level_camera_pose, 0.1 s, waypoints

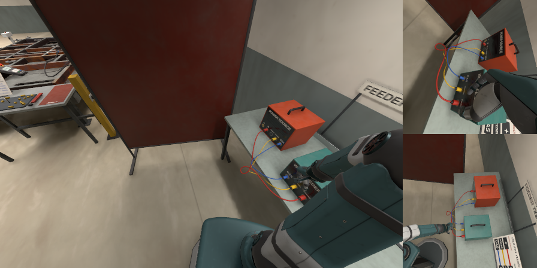R 506 664 276, 25 91 -33, 21 28 94, 21, tips 16 22 124, 16 72 126, 6 44 74. Base. Camera 1749, 0 73 68, 100 0 0
R626666319525591467521528594021t500500500i500500500m500500500 B500500500

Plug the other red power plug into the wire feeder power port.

R626665319523592468524527593021t501499500
